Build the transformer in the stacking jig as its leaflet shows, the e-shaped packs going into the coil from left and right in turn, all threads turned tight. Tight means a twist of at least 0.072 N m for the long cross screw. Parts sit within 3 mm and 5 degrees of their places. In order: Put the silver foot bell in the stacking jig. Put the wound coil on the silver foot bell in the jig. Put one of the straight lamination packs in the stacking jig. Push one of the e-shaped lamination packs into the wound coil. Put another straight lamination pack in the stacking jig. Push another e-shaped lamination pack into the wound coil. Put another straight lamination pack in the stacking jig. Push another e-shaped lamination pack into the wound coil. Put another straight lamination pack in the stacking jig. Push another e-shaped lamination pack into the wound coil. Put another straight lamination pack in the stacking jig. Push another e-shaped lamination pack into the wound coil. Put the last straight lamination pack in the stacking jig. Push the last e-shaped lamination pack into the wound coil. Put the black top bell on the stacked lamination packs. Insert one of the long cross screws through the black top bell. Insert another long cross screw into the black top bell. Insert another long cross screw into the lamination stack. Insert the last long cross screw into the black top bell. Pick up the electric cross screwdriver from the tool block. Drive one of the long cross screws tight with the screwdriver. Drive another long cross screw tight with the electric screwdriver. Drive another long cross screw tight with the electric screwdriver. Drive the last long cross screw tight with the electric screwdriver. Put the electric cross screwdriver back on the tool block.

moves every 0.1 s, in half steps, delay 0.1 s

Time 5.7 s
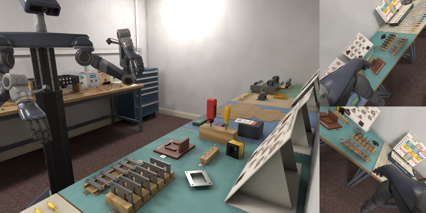C514 R381582442500600500580500440096t515488623i521606624m504606625r487607622l472604602e296570477 L461531539500600500446500584096t515512623i521394624m504394625r487393622l472396602e447544603

B528501513
B534501517
B540501520
B544502522
B549502524
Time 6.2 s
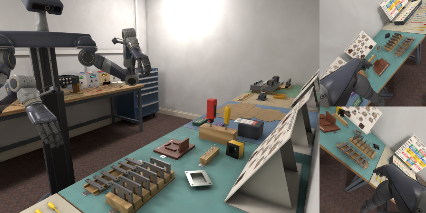C514 R398582431500600500583500444096t515488623i521606624m504606625r487607622l472604602e310570462 L472532532500600500441500581096t515512623i521394624m504394625r487393622l472396602e454544597

L499498502 B552502526
B555502528
B557503528
B559503529
B559503529
